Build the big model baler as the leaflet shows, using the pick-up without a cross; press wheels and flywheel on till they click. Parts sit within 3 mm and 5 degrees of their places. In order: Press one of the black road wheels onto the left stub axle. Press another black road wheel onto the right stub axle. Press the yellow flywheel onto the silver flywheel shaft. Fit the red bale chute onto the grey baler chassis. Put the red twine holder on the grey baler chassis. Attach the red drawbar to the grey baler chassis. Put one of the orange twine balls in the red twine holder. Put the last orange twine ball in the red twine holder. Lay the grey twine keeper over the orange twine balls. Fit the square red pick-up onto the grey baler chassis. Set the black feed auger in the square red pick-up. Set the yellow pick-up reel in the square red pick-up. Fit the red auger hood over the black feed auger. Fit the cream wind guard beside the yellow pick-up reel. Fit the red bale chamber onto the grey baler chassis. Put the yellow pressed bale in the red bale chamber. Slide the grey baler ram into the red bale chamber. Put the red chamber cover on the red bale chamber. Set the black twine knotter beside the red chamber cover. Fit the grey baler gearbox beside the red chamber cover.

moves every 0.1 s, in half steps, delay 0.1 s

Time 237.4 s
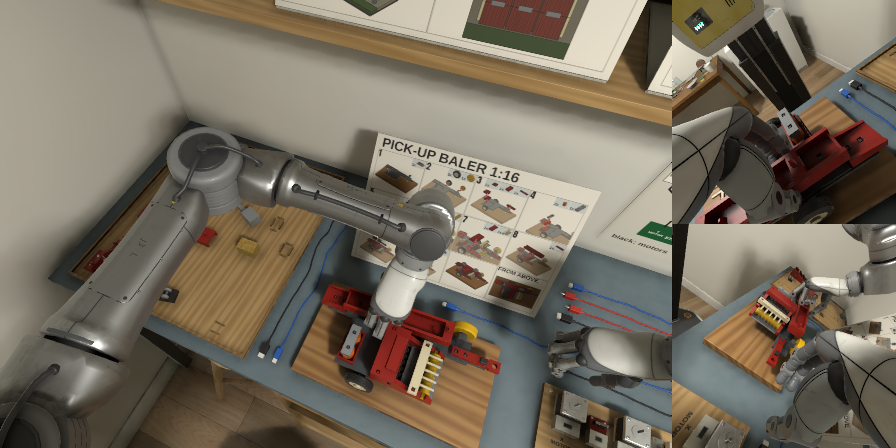C557 R597677289499600500409499541039t514523634i525579635m506579635r489579631e605636198 L520687321499600508543493590034t514475634i526424635m506425634r489454560e452615346

L504536496t503467489m500515495e511514497
L503536497t503466489e509516497
L501526499t503466488
Lt502473490i498515496m499510498
Lt501480494i499511498m500503501
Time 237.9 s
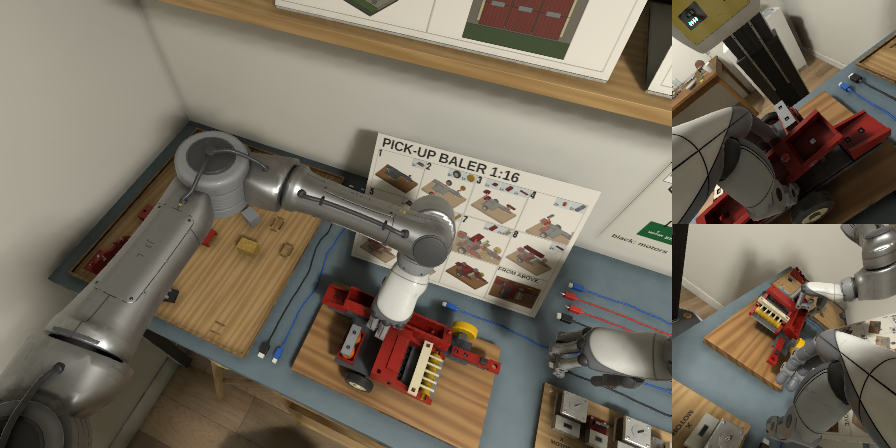C557 R598677289499600500409499541039t514523634i525579635m506579635r489579631e605635197 L521691320501600507544493590017t516467632i525431634m507437631r489454560e452616346

Lt501485496i499508499m500500501
Lt500490497i499505499m500497501
Lt500495499i499503500m500495502
L497508500t500498500i500502500m500495502
L497504500t500499500i500501500r500500502
L497496500t500500501i500501500m500497501r500501503
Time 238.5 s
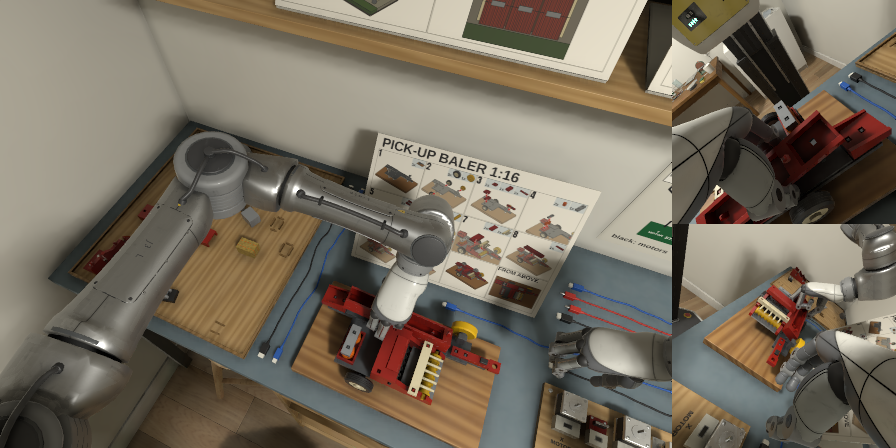C557 R598677289499600500409499541039t514523634i525579635m506579635r489579631e605635197 L521691320501600507544494590023t515470633i526429635m507433634r489454559e452617346

L497490500i500500501r500501504
L497486500t500501500m500498500r500501505
L496486499r500501504
Li500501499m500499500r500501503
Lt501500500m500498501r500501503
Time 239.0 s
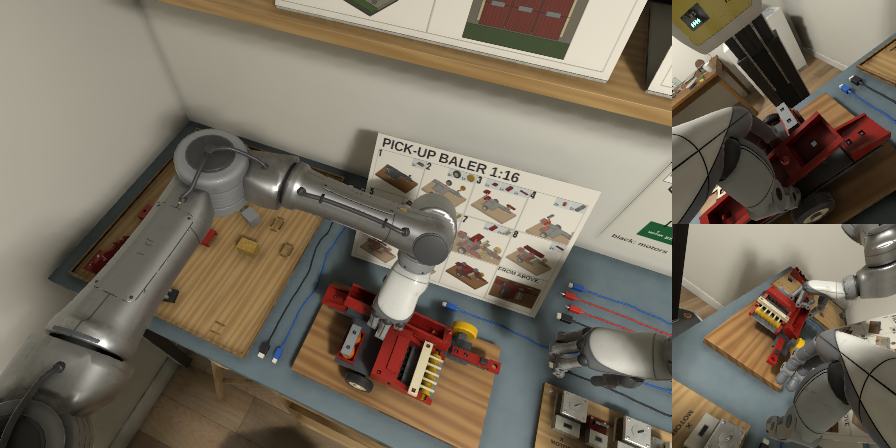C557 R598677289499600500409499541039t514523634i525579635m506579635r489579631e605635197 L521689320500600508544493590027t515472634i526428636m507430634r489456566e452615346

Lt501498500i500502499m500500501
Lt501494499i500503499m499502500r500500501
Lt502490498i499505499m499504499r500499498
Lt502492498r500500497
L496498501t501495499i499503500m500501500r500500497
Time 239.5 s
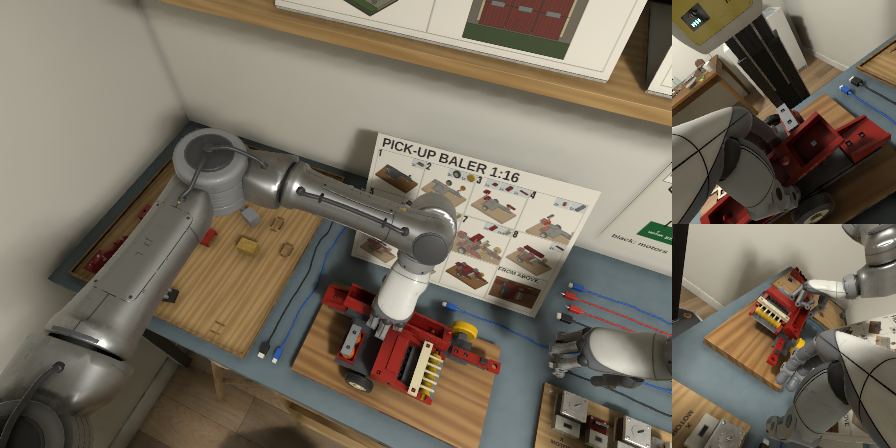C557 R598677289499600500409499541039t514523634i525579635m506579635r489579631e605635197 L520689321500600508543493590024t515470634i526429635m506431634r489456567e452615346

Lt501497500m500499501r500499497
Lt501499500i500503500m500499500r500499499
Lt501499500i500503499m500499500
L496500499t501499500i500502500r500500502
Lt501499500r500501503
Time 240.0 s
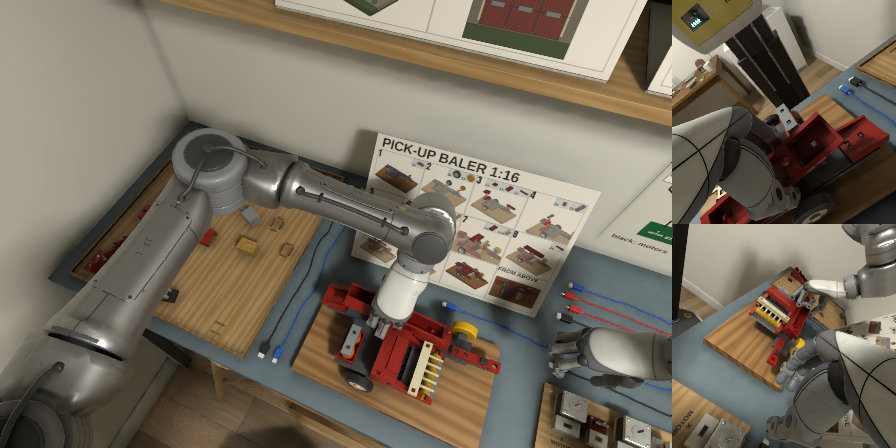C557 R598677289499600500409499541039t514523634i525579635m506579635r489579631e605635197 L520689321500600508543493590025t515471634i526429635m506430635r489455564e452615346

Lt501499500i500501500m500499501r500501503
L497498500t501499500r500501503
L496498501501500496500t501499500m500499500
L496500501501500493500t501499500
L496500501501498493500r500500501
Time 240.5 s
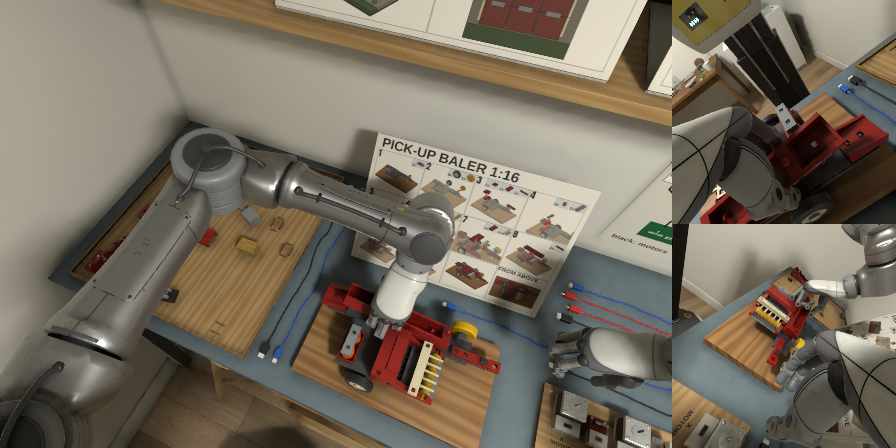C557 R598677289499600500409499541039t514523634i525579635m506579635r489579631e605635197 L520690321502600509543491590027t515472634i526428636m507429635r489456568e450615347

L496500501501498493500t501499500
L494500503503500492500r500500501
L494502503503500492500
L494502503503500492500
L496500501503500492500
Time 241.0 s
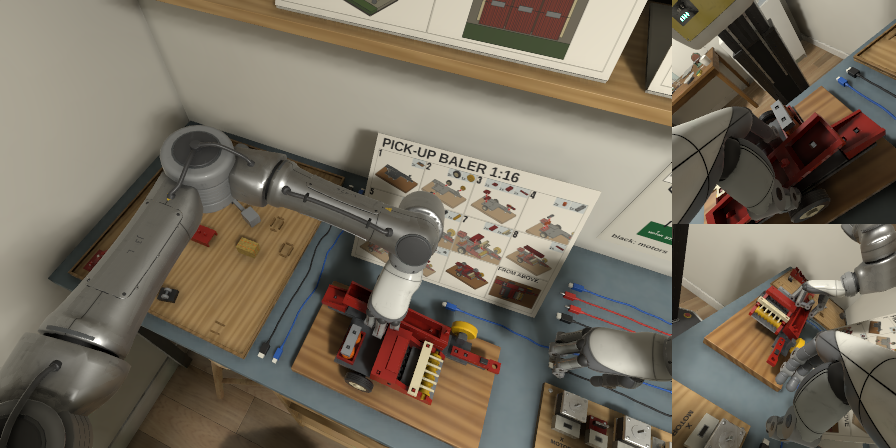C557 R598677289499600500409499541039t514523634i525579635m506579635r489579631e605635197 L520690322508599511542487590027t515472634i526429636m507429635r489456569e447615348

L496500501503500492500
L496500501501500493500
L496500501501500493500
L496500501
hold
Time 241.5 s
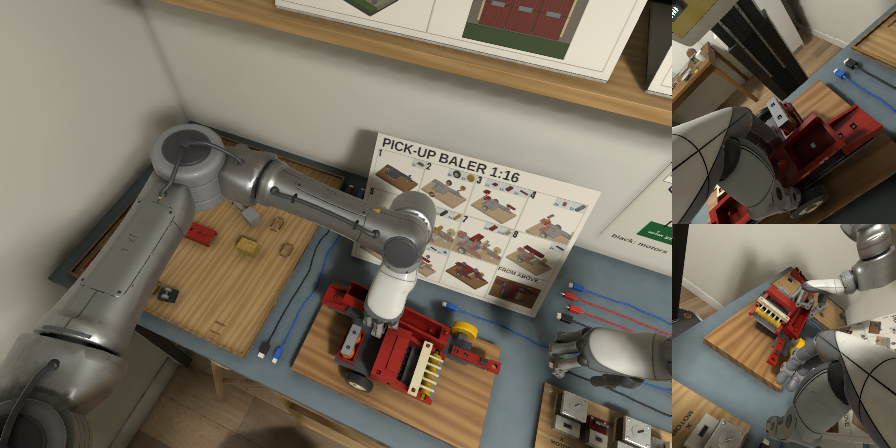C557 R598677289499600500409499541039t514523634i525579635m506579635r489579631e605635197 L520691323514598512541483590027t515472634i526429636m507429635r489456570e443615349

hold
Li500501500
Lt501500500i500501500
Li500499500
Lt500501500m500499500
Lt500501500i500499500m500498500
Lt500502500i500499500
hold
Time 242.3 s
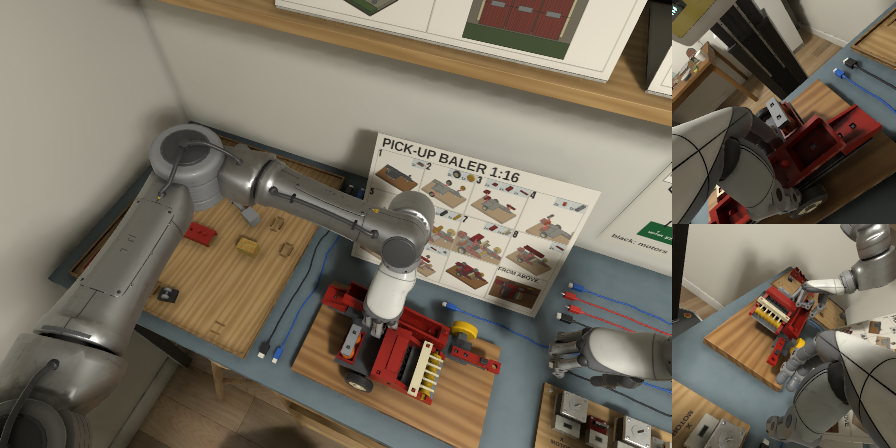C557 R598677289499600500409499541039t514523634i525579635m506579635r489579631e605635197 L520691323514598512541483590030t515474634i526427636m507427635r489456570e443615349

L497500500501500499500
hold
L497498497
Lt500501500i500499500m500499500
Li500498500m500498500
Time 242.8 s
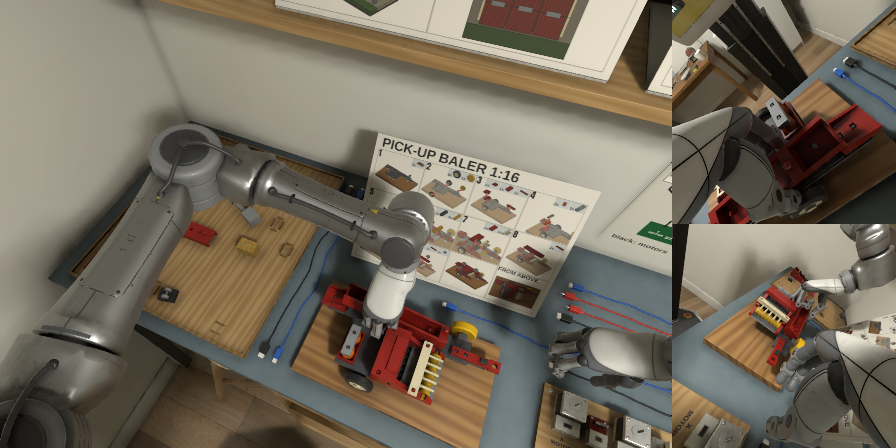C557 R598677289499600500409499541039t514523634i525579635m506579635r489579631e605635197 L520691322515598513541482590032t514475634i526426636m507427635r489457569e443615349

Lt500501500
hold
L496498499t500501500m500499500
Li500499500m500499500
L497498497t500501500
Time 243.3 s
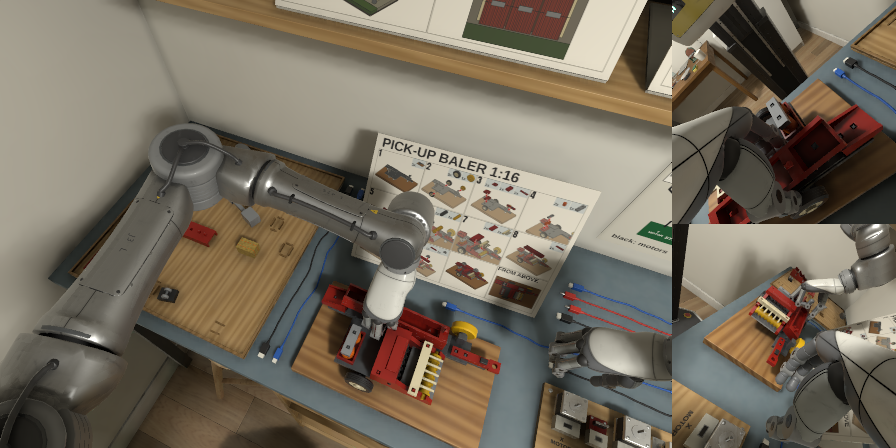C557 R598677289499600500409499541039t514523634i525579635m506579635r489579631e605635197 L520691322515598513541482590036t514476634i526424636m507424635r489457569e443615349

hold
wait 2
Lt500501500i500499500m500499500
Lt500502500i500498500m500497500r500500501
Lt500501500m500497500r500500502
Lm500497500r500500502
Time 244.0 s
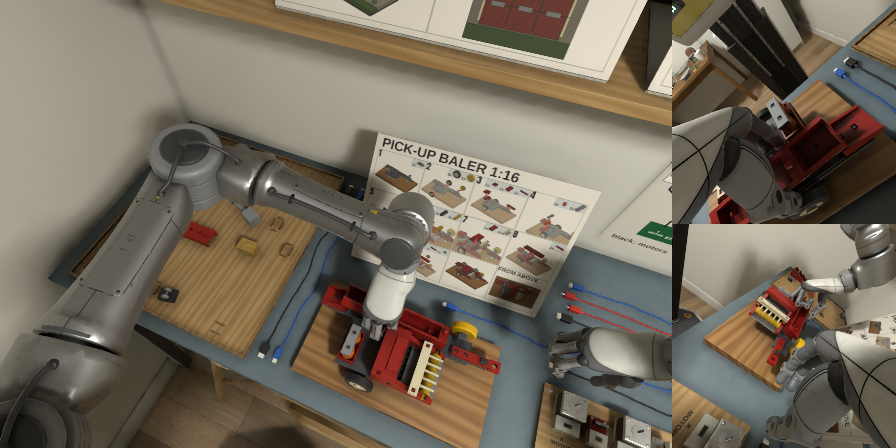C557 R598677289499600500409499541039t514523634i525579635m506579635r489579631e605635197 L520691322515598513541482590039t514477634i526422636m507422635r489457570e443615349

L497498497r500500502
hold
Lt500501500i500499500
Lt500502500i500498500m500499500
L496498499
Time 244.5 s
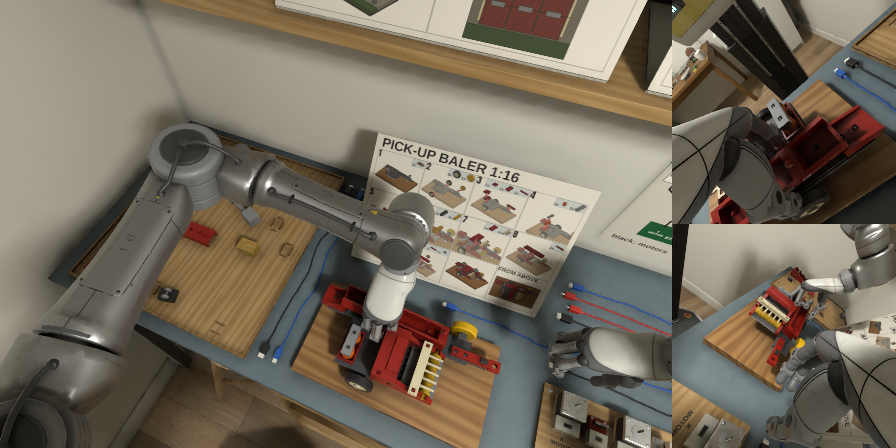C557 R598677289499600500409499541039t514523634i525579635m506579635r489579631e605635197 L520691322515598513541482590042t514478634i526421636m507419636r489457572e443615349

Lt500501500
hold
Lm500501500
Lt500501500i499499500m500500499
L499498499t500502500m500499500r500500499
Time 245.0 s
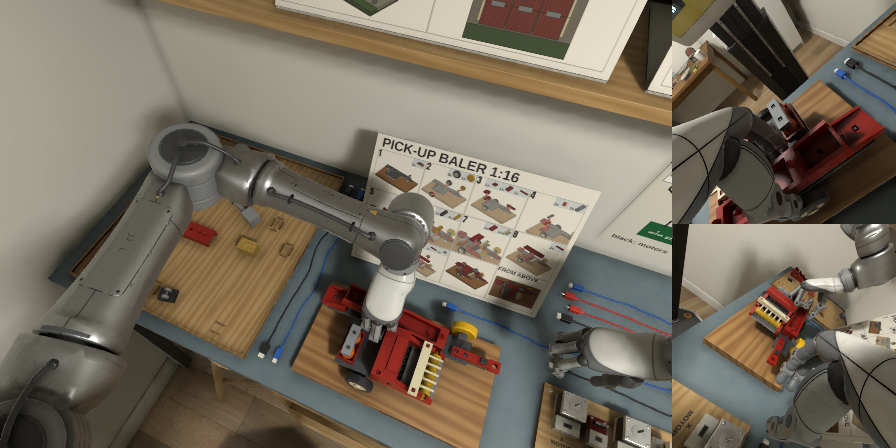C557 R598677289499600500409499541039t514523634i525579635m506579635r489579631e605635197 L519690322515598513541482590044t514479634i526419636m507419635r489457572e443615349

hold
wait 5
L497496500500500503500e511496497
L496494501500500506500e516490496
L496492501501500510500e523494495
L493490501501500516500e528494492
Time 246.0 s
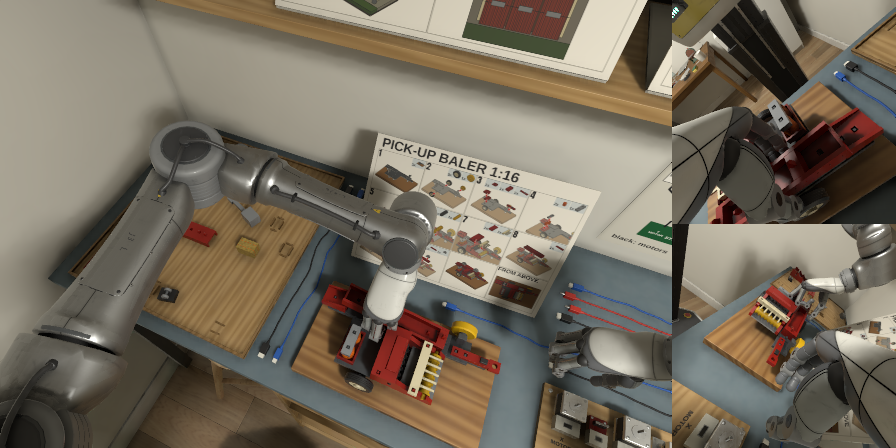C557 R598677289499600500409499541039t514523634i525579635m506579635r489579631e605635197 L519690322511599513541483590047t513481634i525418636m507417636r489457571e445613348

L494488503501500518500
L494488503503500517500
L494492503501500513500
hold
L497496500
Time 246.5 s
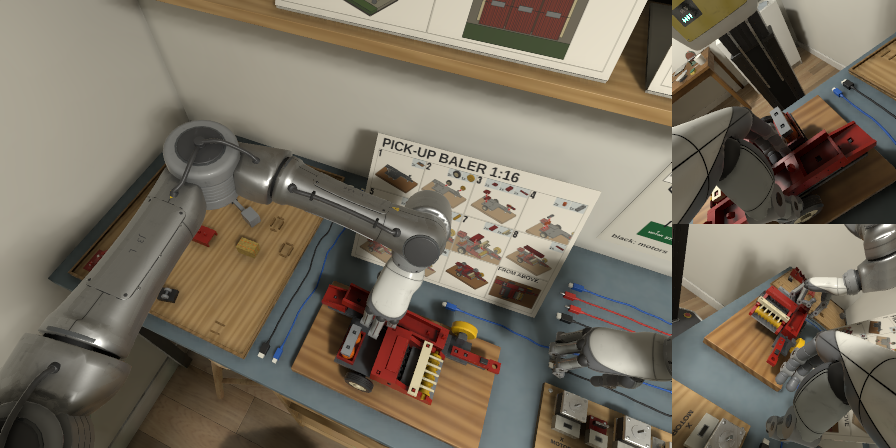C557 R598677289499600500409499541039t514523634i525579635m506579635r489579631e605635197 L518688323499599514543488589047t513481634i525418636m507417636r489457571e450612347

hold
Lt501496500i500505500m500504500
Lt501494500i500506500m500505500
Li500506500m500505500
Lt501495500i500506500m500505500
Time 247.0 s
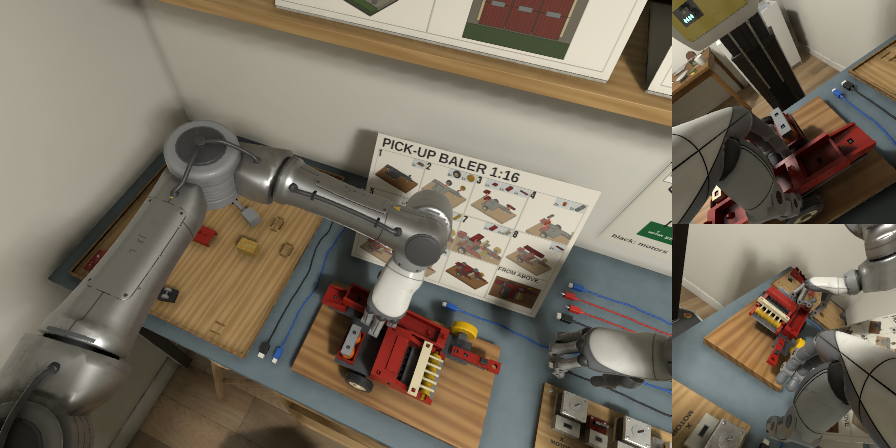C557 R598677289499600500409499541039t514523634i525579635m506579635r489579631e605635197 L518688323499599514543488589038t514477634i525423636m507422636r489457571e450612347

Lt500501500i500502500m500502500
Lt501484496i499509497m500507497r500500499
Lt503467490i498517495m499514495r500500497
Lt505457483i498521493m499519492r500500497
Lt505457483i498522493m499519492r500500497
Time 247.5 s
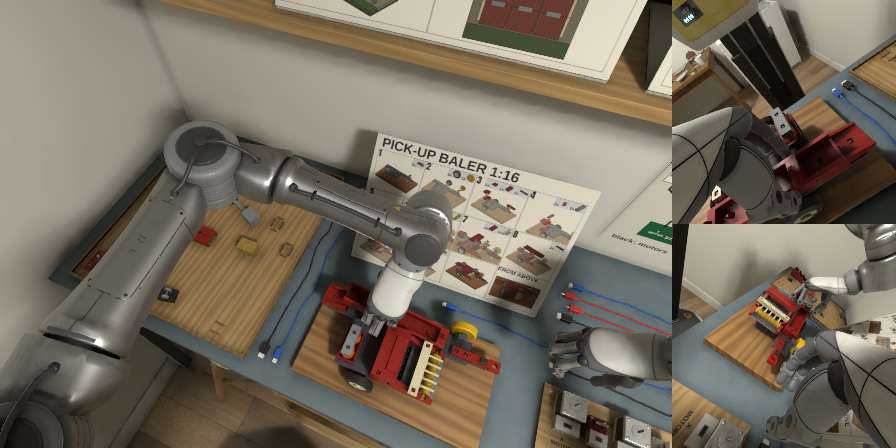C557 R598677289499600500409499541039t514523634i525579635m506579635r489579631e605635197 L518688323499599514543488589034t514475634i525425636m507424635r489457569e450612347

Lt505458483i498524492m499520492r500500497
Lt504460484i497523493r500500497
Lt504463486i497521493m499518493r500500497
Lt503467489i497519495m500516495r500499497
Lt503470490i498517495m500514495r500499497
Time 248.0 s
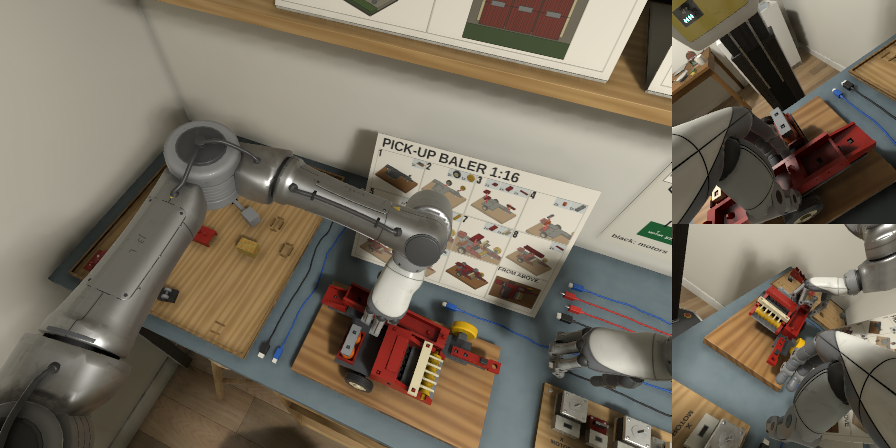C557 R598677289499600500409499541039t514523634i525579635m506579635r489579631e605635197 L518688323499599514543488589034t514475634i525425636m506424635r489456564e450612347

Lt502473492i498516496m500513496r500499497
Lt502475493i499515496m499512496r500499498
Lt502476493
Lt501477494i499514497r500498499
Lt502476493i498514496
Lt503464487i497520494m500517493
Lt504459484i497523493m500520492
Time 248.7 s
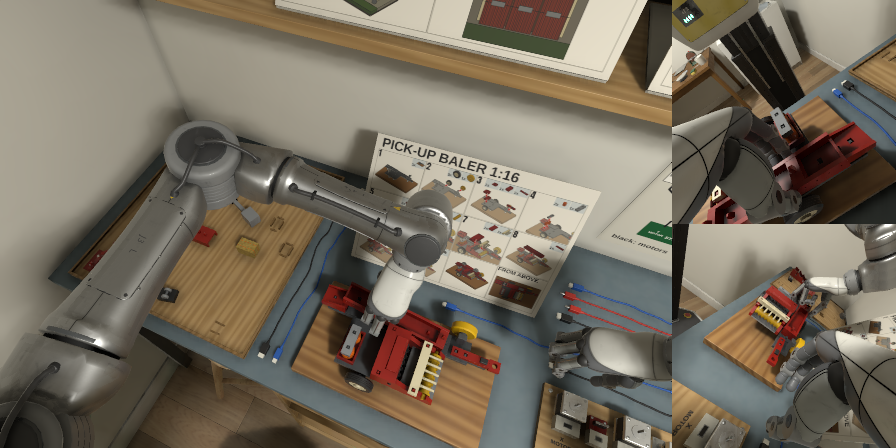C557 R598677289499600500409499541039t514523634i525579635m506579635r489579631e605635197 L518688323499599514543488589034t514475634i525425636m507424635r489453560e450612347

Lt505456482i497525492m499522491
Lt505456482
Lt505457482
L496494499497498500500t504458483i498524492m499520492
L496492499496496499500t504460485i498523493m500519493
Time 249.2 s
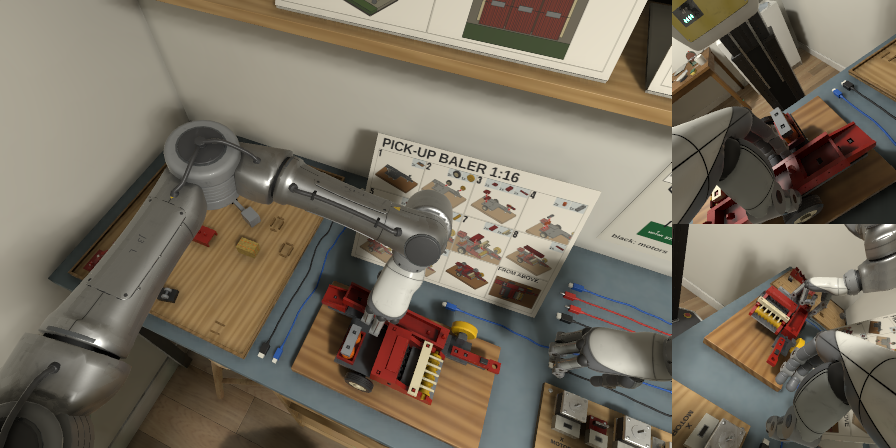C557 R598677289499600500409499541039t514523634i525579635m506579635r489579631e605635197 L518687323499599513543488590034t514475634i525425636m506424635r489453560e450612347

L496492499494496497500t504462486i498522493m500518493
L497492497494496494500t503464488i497520494m499517494
L496494496496496493500t503467489i497519495m498516494
L496494496497498494500t503468490i497518495
L497494497499498496500t502470490i498518495m499515495
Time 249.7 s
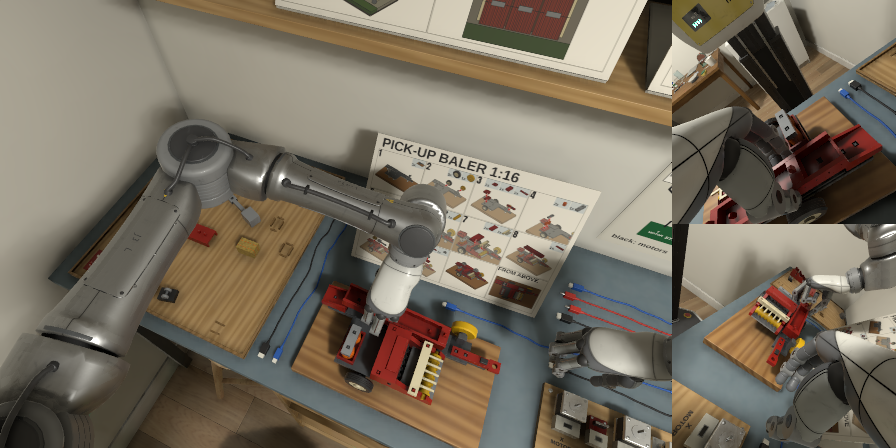C557 R598677289499600500409499541039t514523634i525579635m506579635r489579631e605635197 L518686322502600510539490591034t514475634i525425636m507424635r489453560e447612348

L499494499499498496500t502469490
Lt503468489m500516494
Lt503465488i498520494m500517493
Lt503465488
Lt503465488
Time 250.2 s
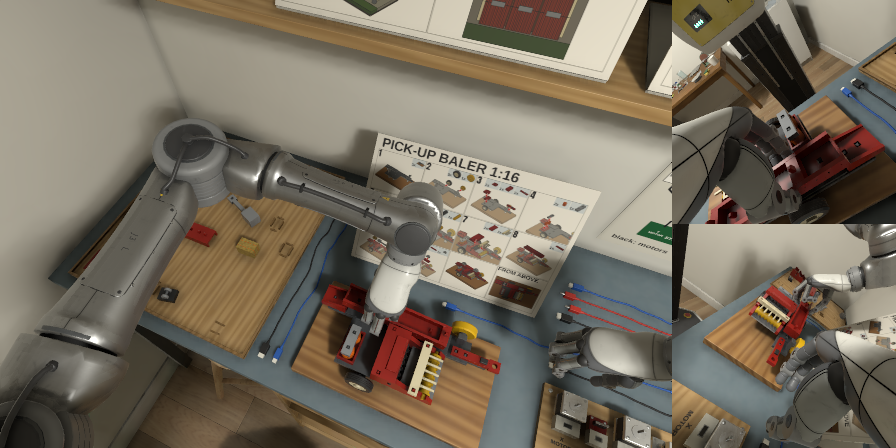C557 R598677289499600500409499541039t514523634i525579635m506579635r489579631e605635197 L518686322504600509538490592034t514475634i526425636m508424635r489453560e446612348

L497498497t503465488
L497498497497500497500t503465488
L499498496496500496500t503466488
L501500496496500493500t503466488
L503500494496498493500t503466488
L503500494497498494500t503466488
